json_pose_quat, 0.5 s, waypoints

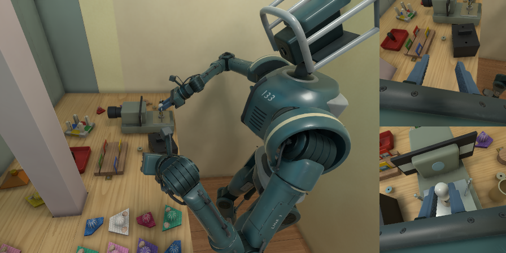R 509 -205 1035, 77 12 -63, 17 -99 2, 22. L 430 202 1115, 45 -71 -54, -89 -35 -28, 50. Base. Camera 310 608 1547, 5 -80 -60, -99 -12 7
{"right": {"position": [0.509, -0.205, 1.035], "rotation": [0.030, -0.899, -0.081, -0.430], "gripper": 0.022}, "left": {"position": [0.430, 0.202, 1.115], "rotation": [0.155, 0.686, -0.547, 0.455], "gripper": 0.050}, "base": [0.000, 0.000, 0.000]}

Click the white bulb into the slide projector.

{"right": {"position": [0.510, -0.207, 1.028], "rotation": [0.029, -0.899, -0.081, -0.429], "gripper": 0.011}, "left": {"rotation": [0.155, 0.689, -0.545, 0.452]}}
